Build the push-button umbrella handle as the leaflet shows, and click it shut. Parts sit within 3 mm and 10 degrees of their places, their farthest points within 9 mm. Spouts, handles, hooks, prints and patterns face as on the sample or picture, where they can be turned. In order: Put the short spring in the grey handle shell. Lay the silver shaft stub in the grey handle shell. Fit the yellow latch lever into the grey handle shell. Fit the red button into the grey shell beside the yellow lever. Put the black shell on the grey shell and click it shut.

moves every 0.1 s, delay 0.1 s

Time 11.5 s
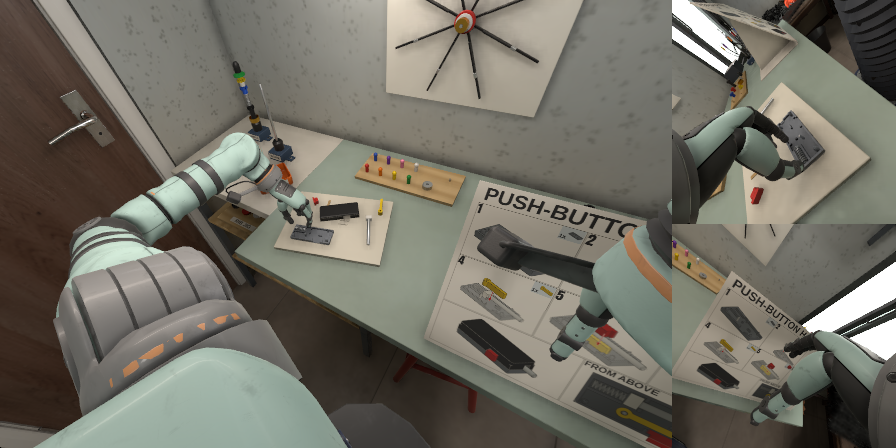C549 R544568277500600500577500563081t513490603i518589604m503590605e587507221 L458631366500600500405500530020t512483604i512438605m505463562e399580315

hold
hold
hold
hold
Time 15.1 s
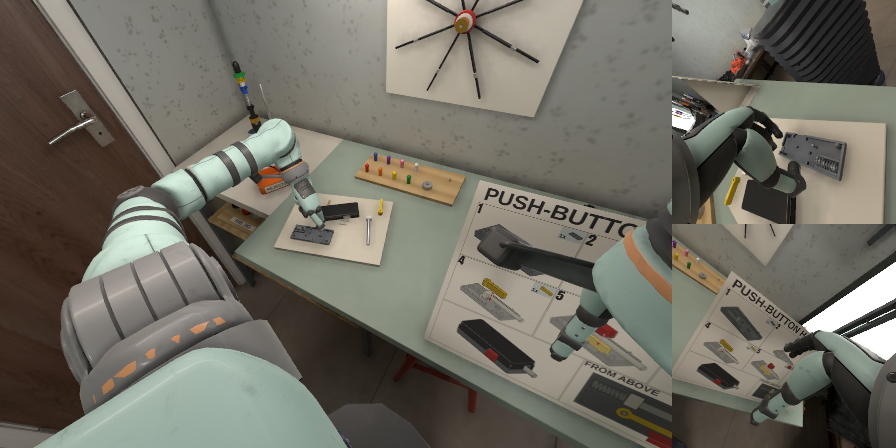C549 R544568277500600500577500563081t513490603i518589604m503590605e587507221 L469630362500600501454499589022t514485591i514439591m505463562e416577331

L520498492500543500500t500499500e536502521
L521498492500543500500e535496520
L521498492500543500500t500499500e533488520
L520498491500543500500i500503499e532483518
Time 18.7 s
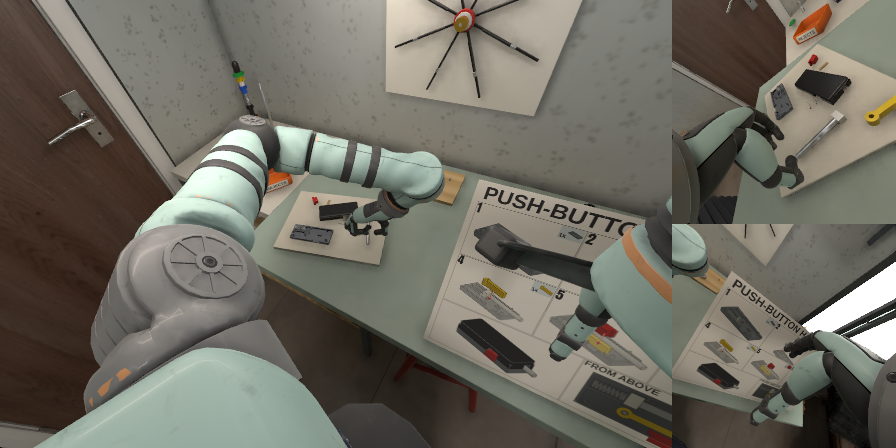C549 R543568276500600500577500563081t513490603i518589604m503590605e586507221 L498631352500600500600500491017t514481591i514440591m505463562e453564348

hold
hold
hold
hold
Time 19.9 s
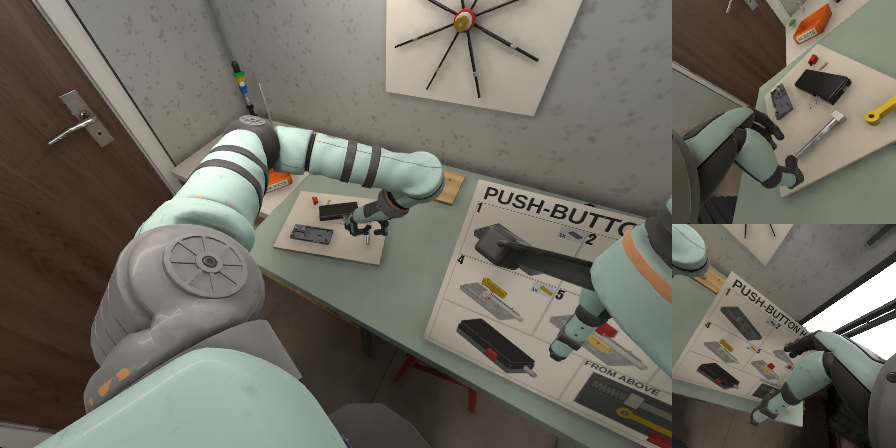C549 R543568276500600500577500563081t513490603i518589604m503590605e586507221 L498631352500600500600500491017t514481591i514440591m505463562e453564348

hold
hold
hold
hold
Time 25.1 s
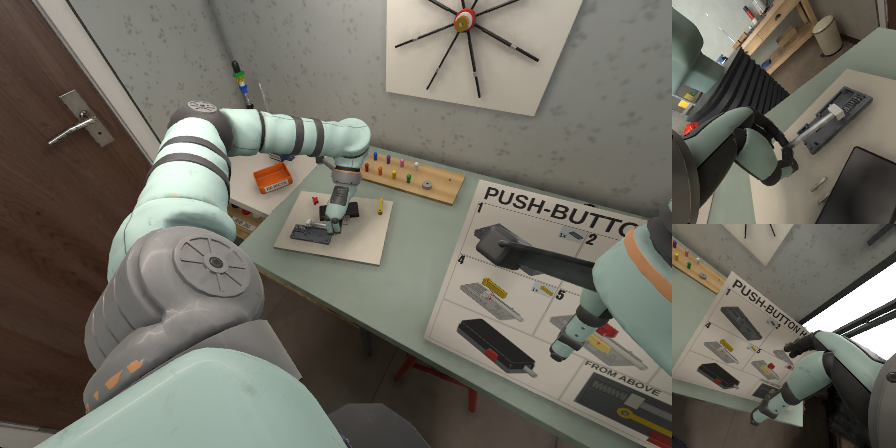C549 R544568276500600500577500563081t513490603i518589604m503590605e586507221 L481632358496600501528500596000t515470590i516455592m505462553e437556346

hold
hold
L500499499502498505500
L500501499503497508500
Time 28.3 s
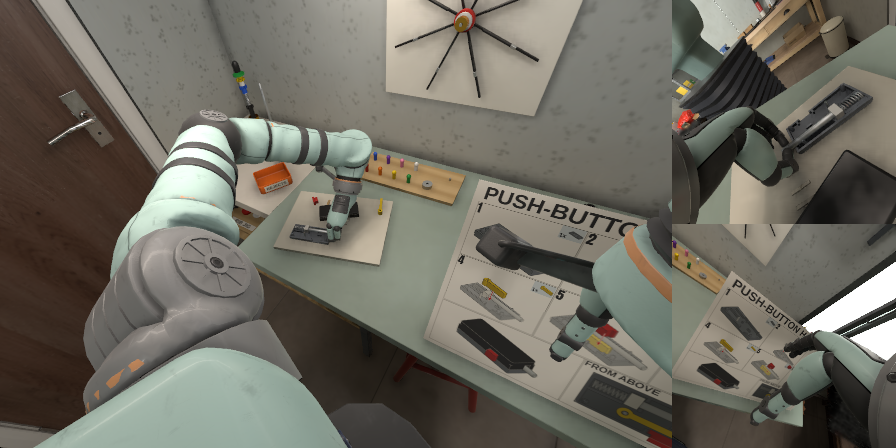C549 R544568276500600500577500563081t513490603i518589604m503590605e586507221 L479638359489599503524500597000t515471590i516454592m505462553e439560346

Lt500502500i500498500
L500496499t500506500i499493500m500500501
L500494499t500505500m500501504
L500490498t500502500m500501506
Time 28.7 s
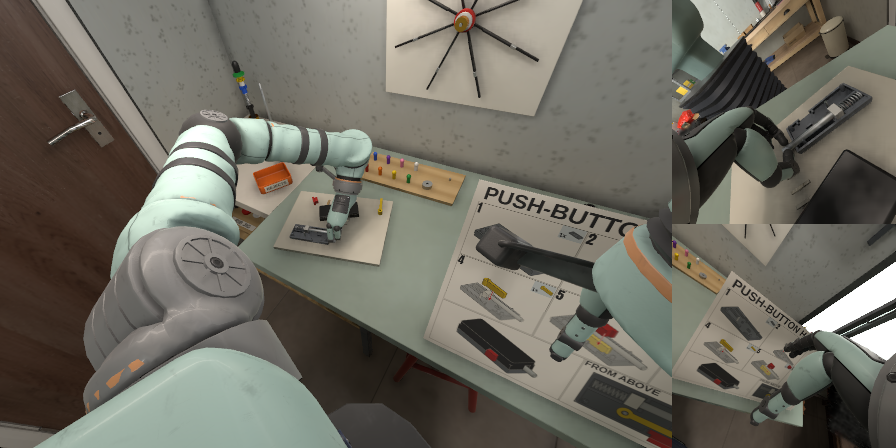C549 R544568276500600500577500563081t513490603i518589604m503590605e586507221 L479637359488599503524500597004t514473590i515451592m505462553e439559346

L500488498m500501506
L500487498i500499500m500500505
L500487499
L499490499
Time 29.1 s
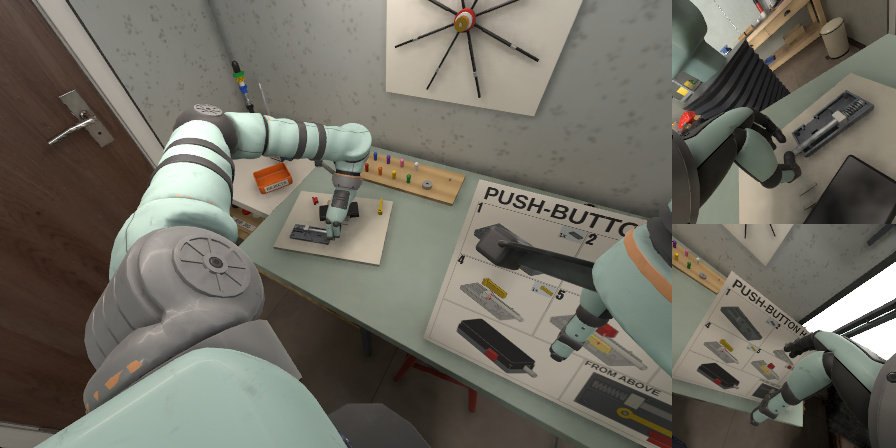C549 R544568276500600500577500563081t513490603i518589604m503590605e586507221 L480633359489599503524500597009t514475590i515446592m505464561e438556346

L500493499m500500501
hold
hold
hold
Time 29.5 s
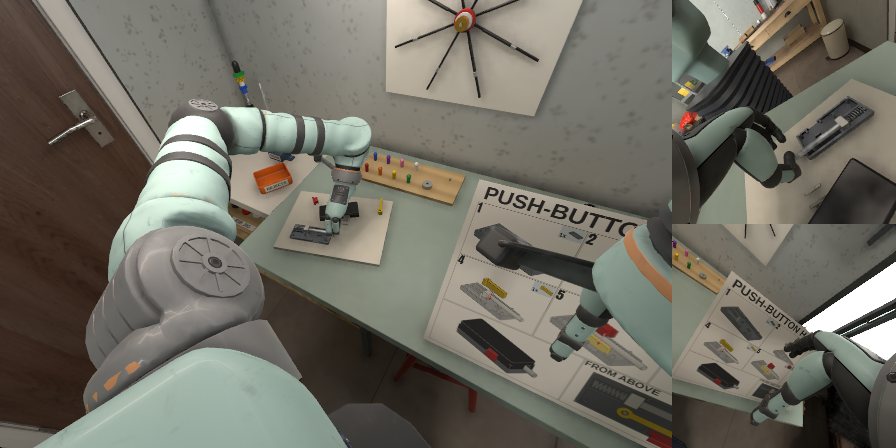C549 R544568276500600500577500563081t513490603i518589604m503590605e586507221 L480631359488599503524500597009t514475590i515445592m505464562e438555346

Lt500501501i499499501
L499498498t500506507i498492508
Lt500519513i498479513
Lt500527513i499472511
L500498499t500528506i500476504
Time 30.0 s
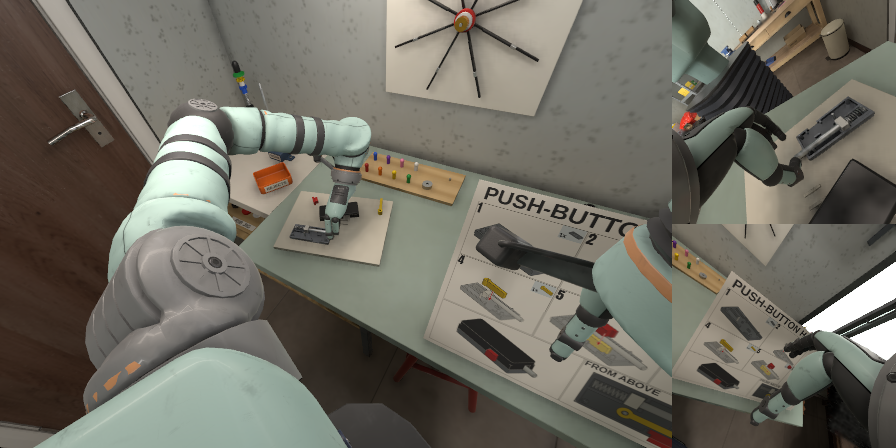C549 R544568276500600500577500563081t513490603i518589604m503590605e586507221 L479631359489599503524500597027t514486600i512431603m505464562e438555346

Lt499518501i501486499
Lt498509498
hold
hold
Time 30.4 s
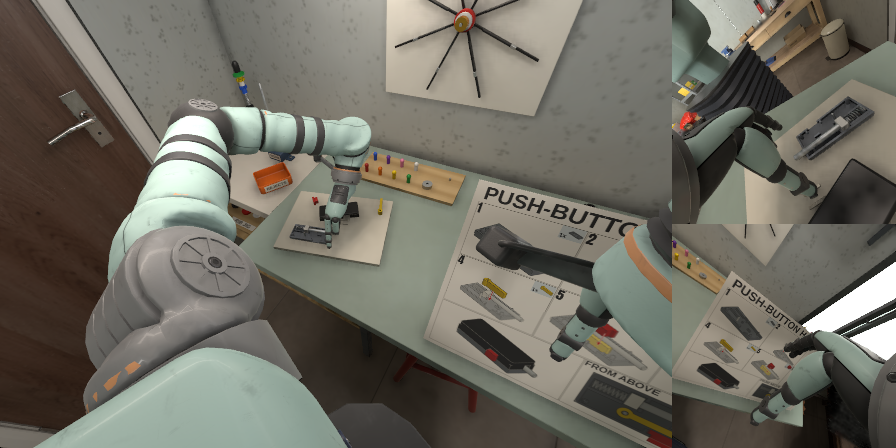C549 R544568276500600500577500563081t513490603i518589604m503590605e586507221 L479631359488599503524500597060t513510603i513411604m505464562e438555346

L500498499500499500500t500499500i500501500
L501497500500497500500t500489501i500506501
L503495501500495500500t500484501i500511501
L507495503500490499500t500485501i500514501
L510496506500484499500t500487500i500513500
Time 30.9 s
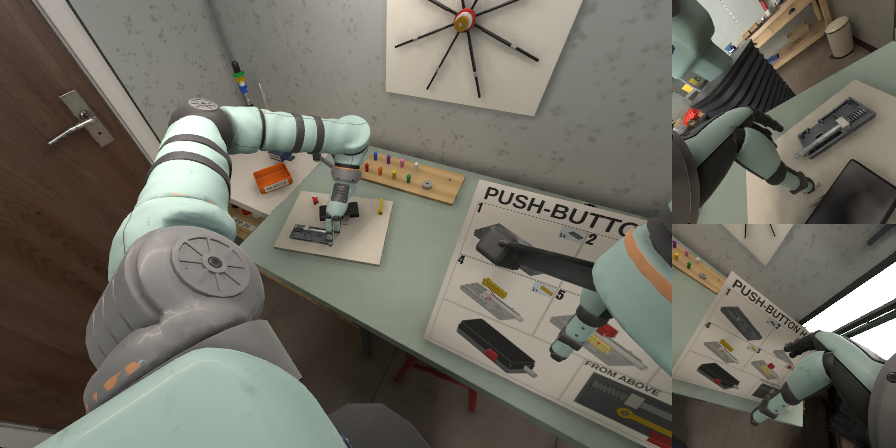C549 R544568276500600500577500563081t513490603i518589604m503590605e586507221 L481630360488599502518500598044t513498604i513420605m505464562e438555346

L512497509501479498500t500487500i500512500
L515497511501475498500t500494500i500511500
L516497511500473498500t500496500i500505500
L516497511501473498500t500498500i500505500
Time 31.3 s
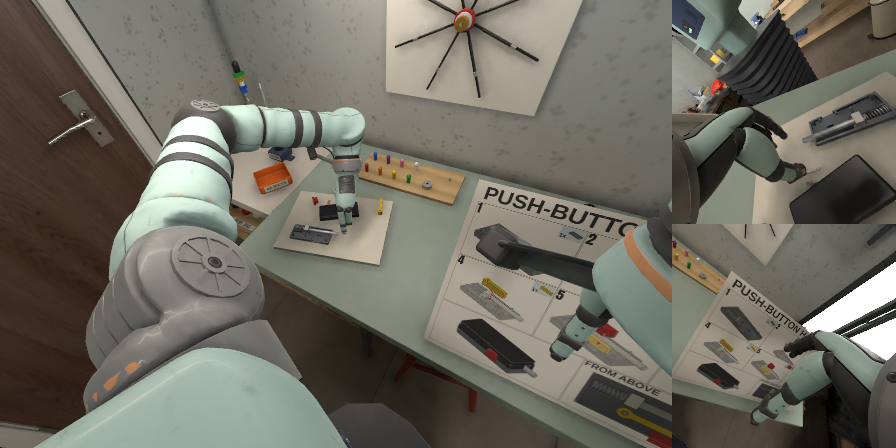C549 R544568276500600500577500563081t513490603i518589604m503590605e586507221 L487629364490600499484500599025t513486605i513435605m505464562e439556346

L516497512502472498500
L516497512502472497500i500504500
L516498511501473497500t500494499i500508499m500500498
L516498511502472498500t500499500i500501500m499500500e496505499
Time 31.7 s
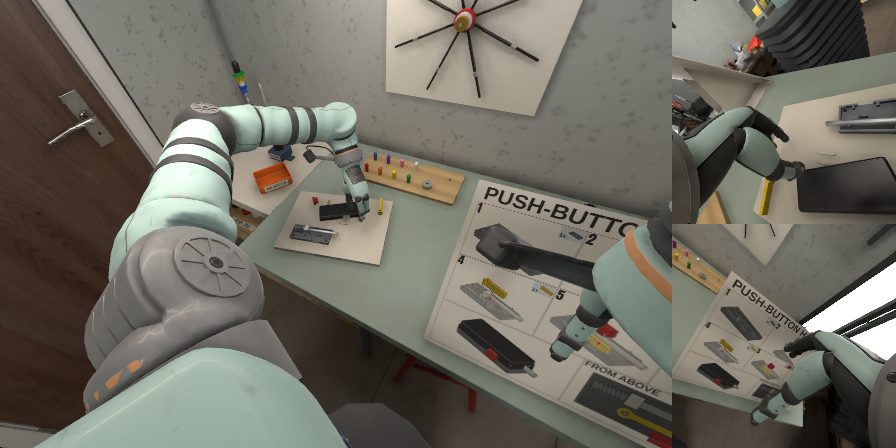C549 R544568276500600500577500563081t513490603i518589604m503590605e586507221 L494629370495600497444500583021t513485605i513439605m505464562e437557346

L516499511502472498500i500498500m500500501e493508497
L516499511502472498500e493506497
L516499511502473498500
L516499510503474499500
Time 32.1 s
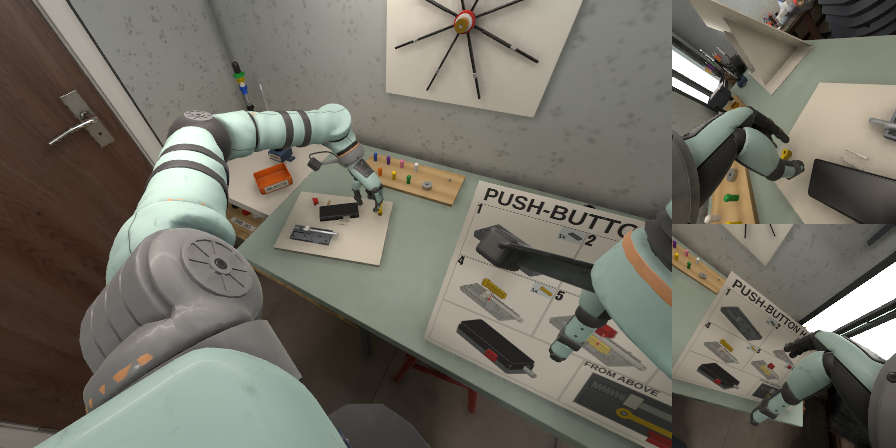C549 R544568276500600500577500563081t513490603i518589604m503590605e586507221 L502629376498600497414500552020t513483604i513439605m505464563e435559345

L514499508503477499500
L511499506502482499500
L507500504501488499500
L504500502501493499500
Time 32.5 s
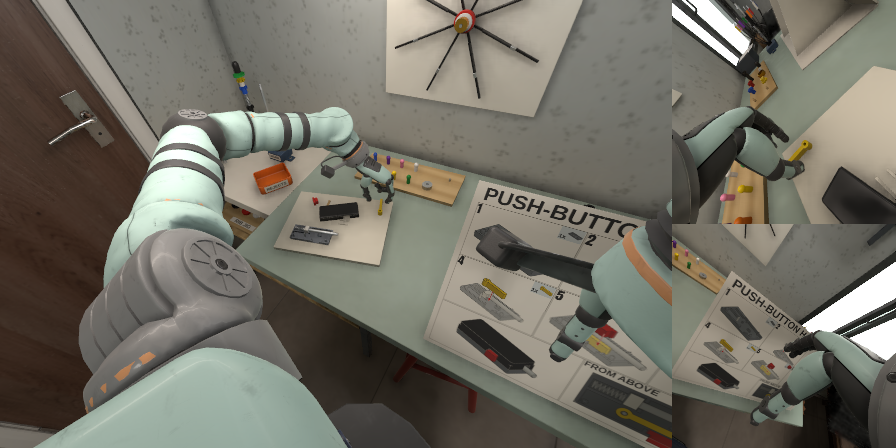C549 R544568276500600500577500563081t513490603i518589604m503590605e586507221 L507630379499600499403500525020t513483605i513438605m505464563e434558345

L502499500501497500500
hold
hold
hold
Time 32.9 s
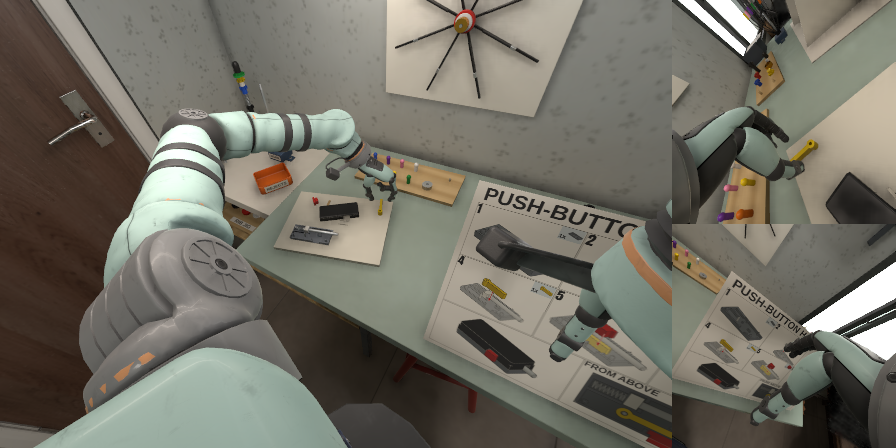C549 R544568276500600500577500563081t513490603i518589604m503590605e586507221 L509630380500600500402500518020t513483605i513438605m505464563e434558345

L499501498t500495500i500504500
L499504498
L500506498t500495500i500504500
L500507498t500495500i500505500
L500506498t500496500
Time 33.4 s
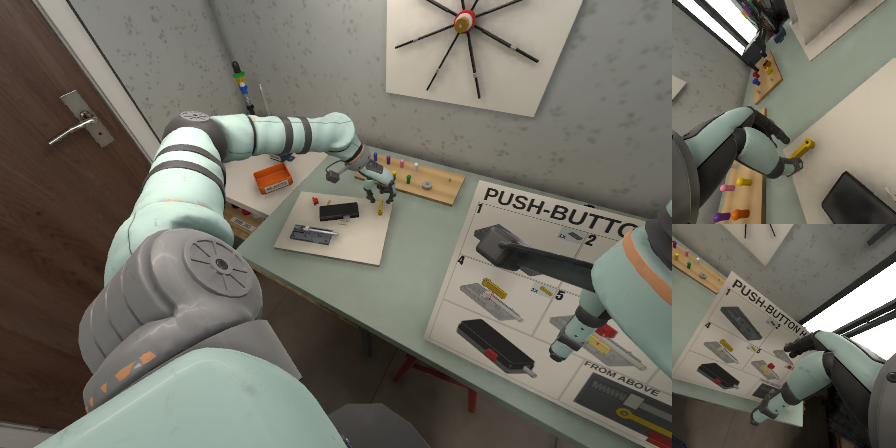C549 R544568276500600500577500563081t513490603i518589604m503590605e586507221 L509633380500600500402500518013t513479605i513442605m506464563e434560345

L499504498t500497499i500503499m500500499
L499502499t500493498i500507498m500500497
L500500499t500497500i500504500m499500500
Li500502501m500500501
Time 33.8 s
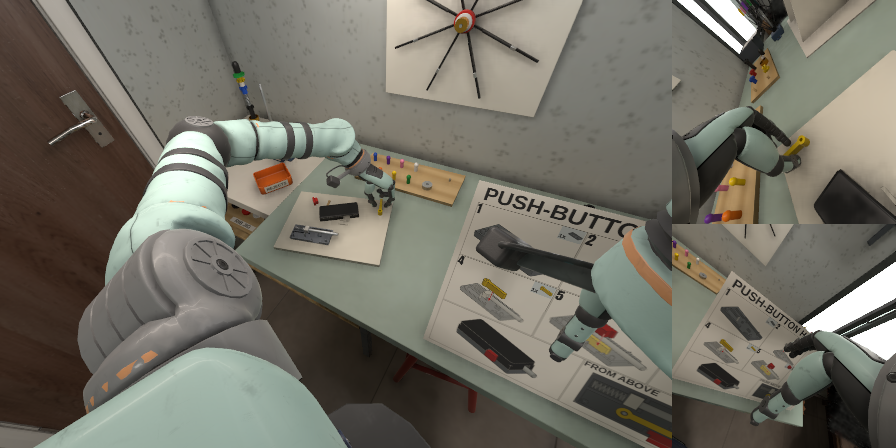C549 R544568276500600500577500563081t513490603i518589604m503590605e586507221 L508635380500600500402500518005t513473603i513448604m506463561e435561345

Lt500499501i500501501
Lt500497500i500503500
Lt500496500i500505500
Lt500496500
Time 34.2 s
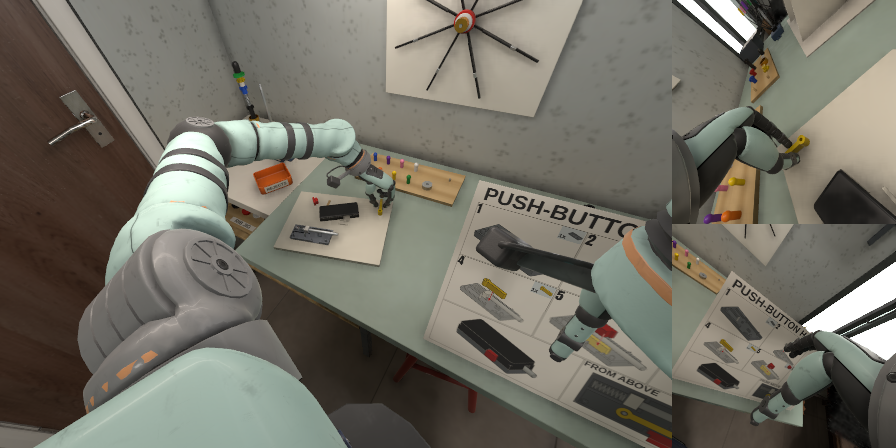C549 R544568276500600500577500563081t513490603i518589604m503590605e586507221 L508635380500600500402500518001t513471604i513451605m506464562e435561345

Lt500496500i501504500
Lt500499500i500502500
Lt500496498i501506498m500500499
Lt500493497i501509496m500500497
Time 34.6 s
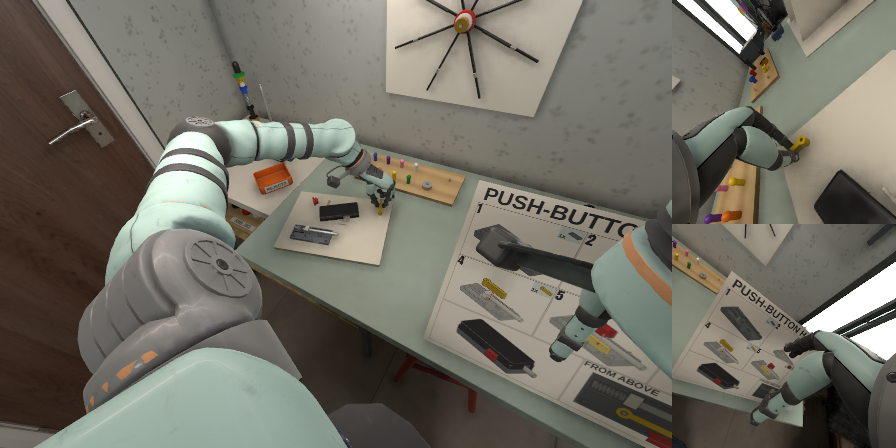C549 R544568276500600500577500563081t513490603i518589604m503590605e586507221 L508635380500600500402500518000t513469605i513453606m506463562e435561345

L500496498t501493497
L500493498t501491497i501508497m500500497
L500488499i501507498m500500497
L499484499
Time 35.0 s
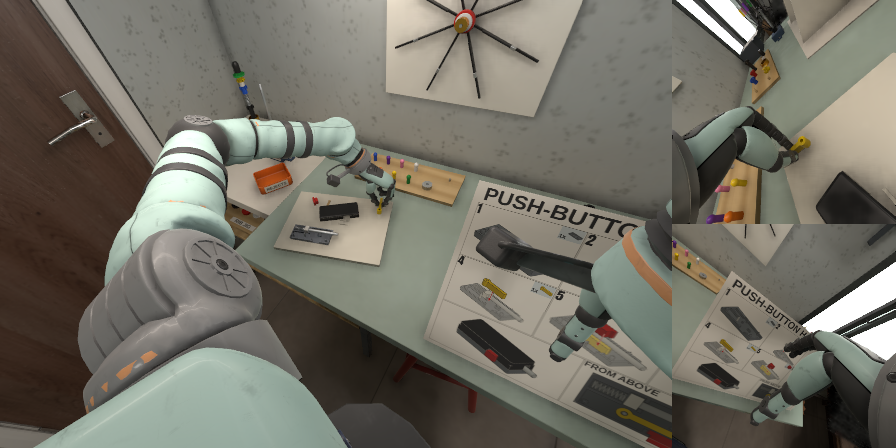C549 R544568276500600500577500563081t513490603i518589604m503590605e586507221 L509633380500600500402500518000t513469604i514454605m506463559e434559345

L495484497500504500500t501492498m500500497
L491488494500510500500
L483493490500519500500
L475496487500528500500i501509497m500500498e497501499
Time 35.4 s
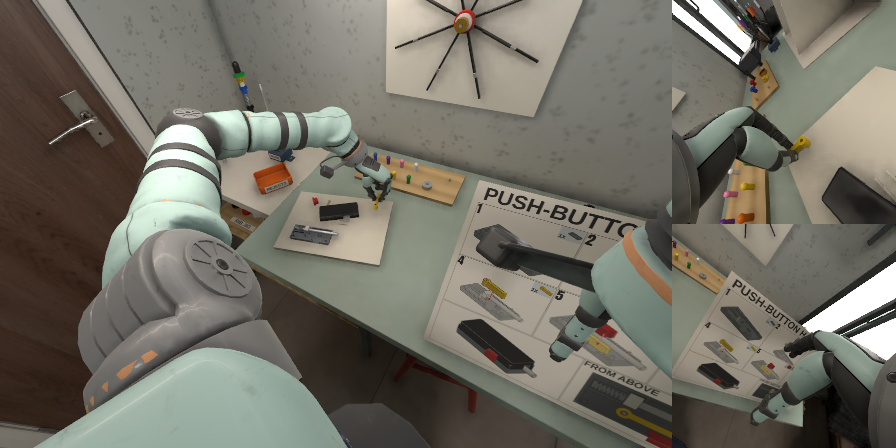C549 R544568276500600500577500563081t513490603i518589604m503590605e586507221 L505628379500600501404500529000t513468604i514454606m506463556e432557344

L468498483500536500500e499500500
L462498480499542500500e498500499
L460498479499545501500m500499498e500501500
L460500478500546501500e498499499
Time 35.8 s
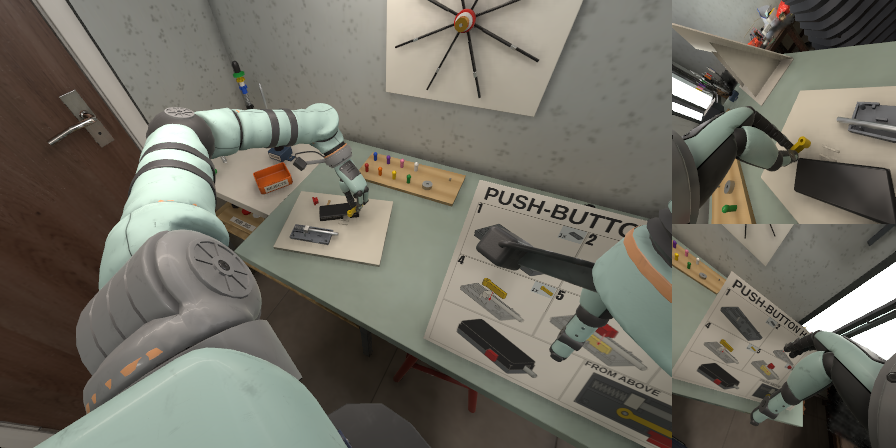C549 R544568276500600500577500563081t513490603i518589604m503590605e586507221 L490628371501600500435500576000t513468604i514454606m506463554e430556344

L459500478500546501500e497497499
L460500479499545501500e495496498
L465500482500540501500e496495499
L471502485500533501500
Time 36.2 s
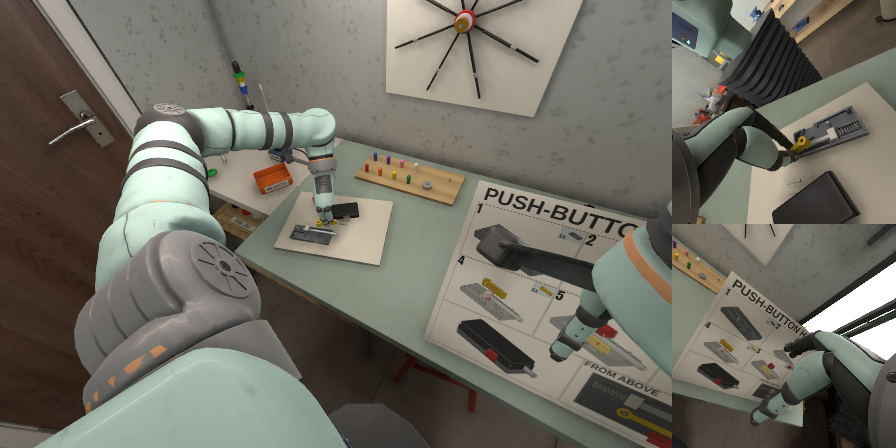C549 R544568276500600500577500563081t513490603i518589604m503590605e587507221 L472629362501600501505499600000t513468604i514454606m506462553e427553342

L480501489499523501500
L488501492499513501500
L494500496500506501500
L498499498
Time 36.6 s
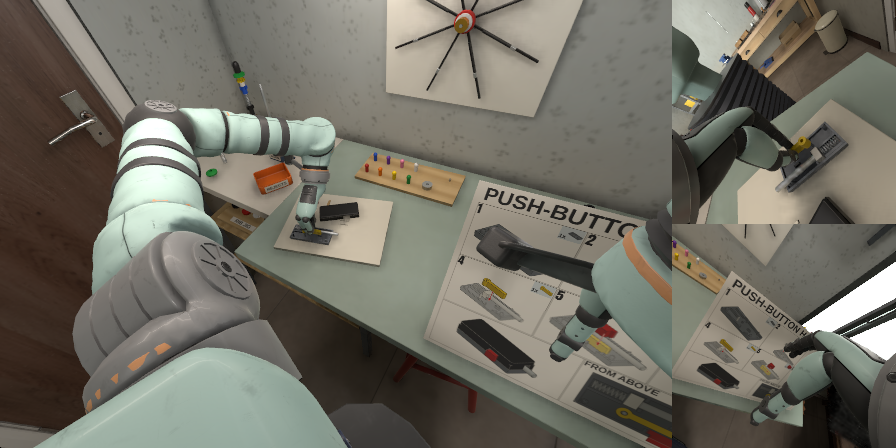C549 R544568276500600500577500563081t513490603i518589604m503590605e587507221 L466630359500600500528500596000t513468604i514454606m506462553e425552342

hold
hold
L500499499500496500500
L500499498499492500500
L500499498499494500500
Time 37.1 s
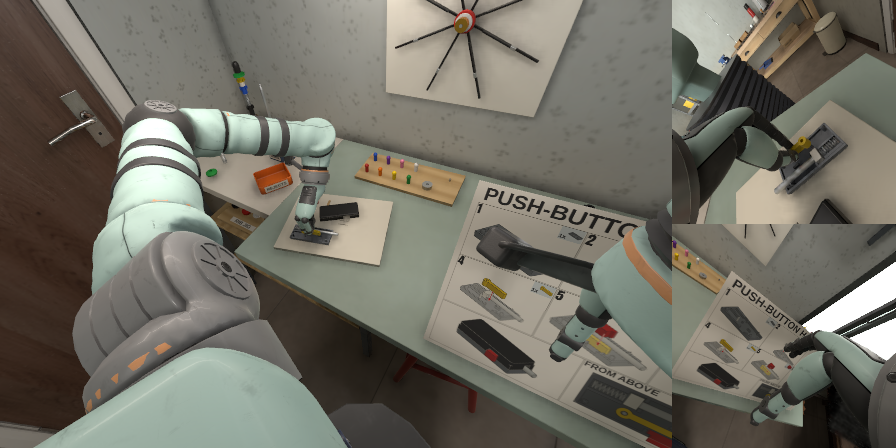C549 R544568276500600500577500563081t513490603i518589604m503590605e587507221 L466630359500600500526500596000t513468604i514454606m506462553e425552342

L500500499
L500500499
L500500498
L499501498
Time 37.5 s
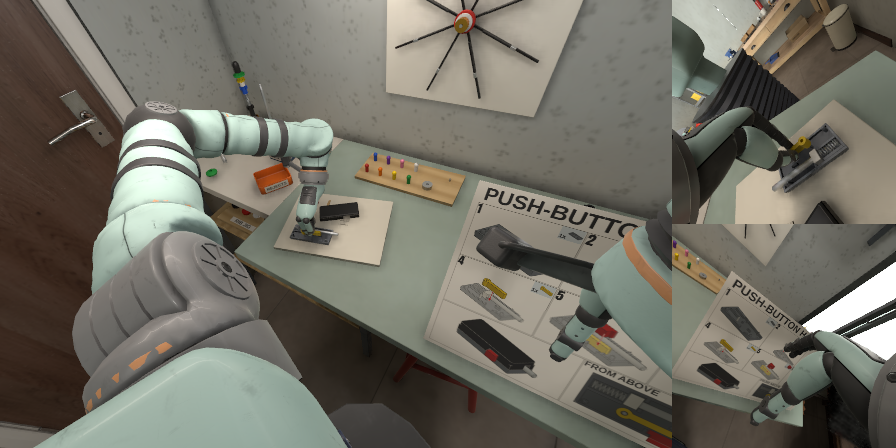C549 R544568276500600500577500563081t513490603i518589604m503590605e587507221 L466631359500600499521501598000t513468604i514454606m506462553e425552342

L499502499
L500502499
L500502499
L500502498
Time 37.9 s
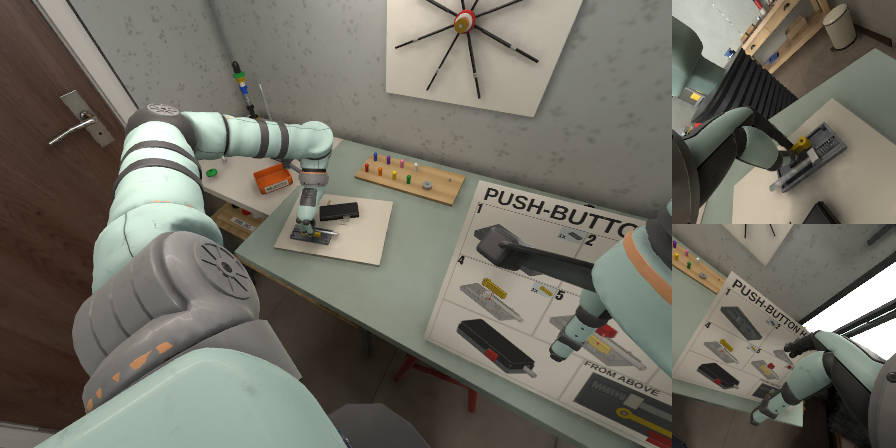C549 R544568276500600500577500563081t513490603i518589604m503590605e587507221 L466633359500600499521501598000t513468604i514454606m506462553e425554342

L500501498
L500500499
hold
hold
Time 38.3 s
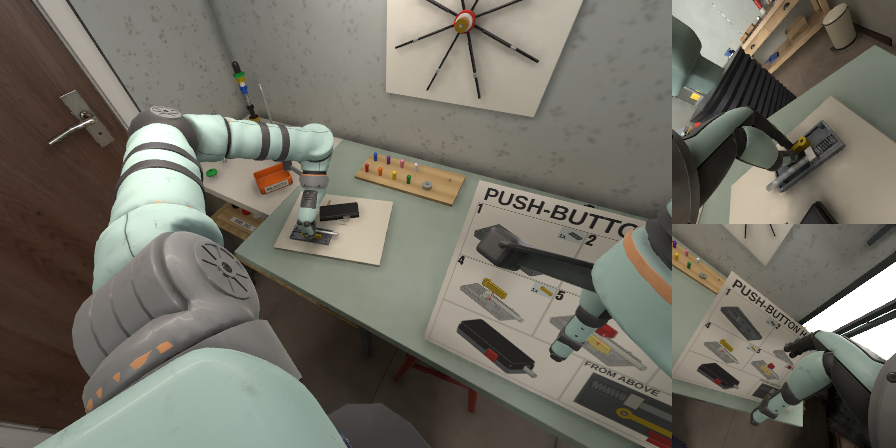C549 R544568276500600500577500563081t513490603i518589604m503590605e587507221 L466634359500600499521501598000t513468604i514454606m506462553e425554342

hold
hold
Lt502492497i501508497
hold
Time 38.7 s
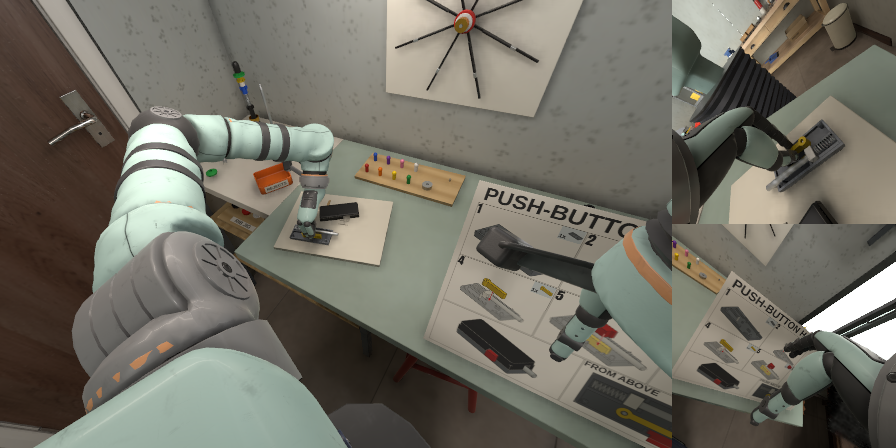C549 R544568276500600500577500563081t513490603i518589604m503590605e587507221 L466634359500600499521501598000t513468604i514454606m506462553e425554342

hold
Lt502493498i501507498
L500497498t501497499i501503499
Lt500501500i500499500
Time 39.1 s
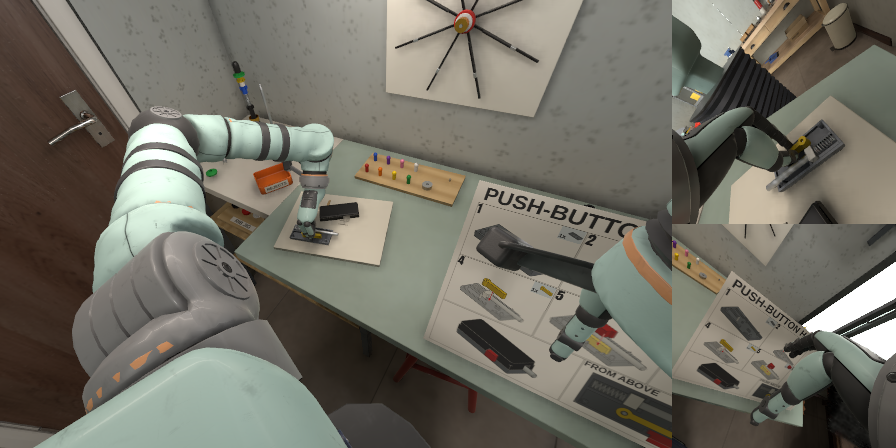C549 R544568276500600500577500563081t513490603i518589604m503590605e587507221 L466634359500600499521501598000t513469604i514454606m506462553e425554342

hold
L499497499t500502500i500498500
L499495499t500502500i500498500
L500493499
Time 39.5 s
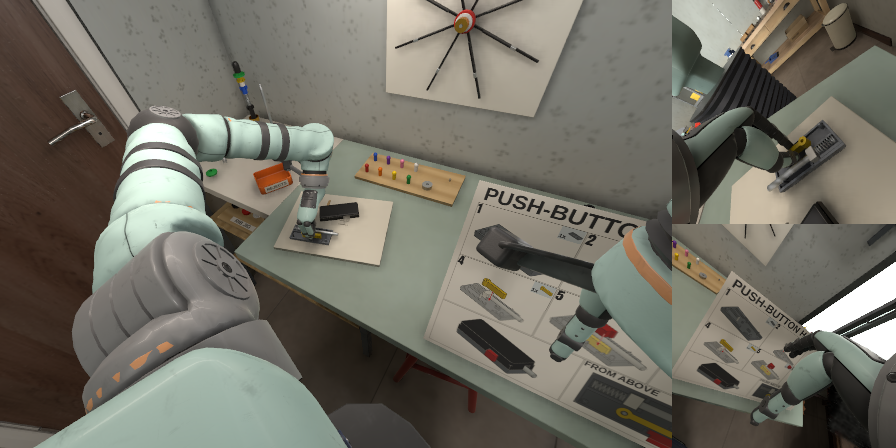C549 R544568276500600500577500563081t513490603i518589604m503590605e587507221 L465633359500600499521501598001t513471604i514452606m506462553e425553342

L500492499i499497500m500500502
L500494498i499498500m500502503e498505499
Lm500503505e495515497
Lm500500504e493521495
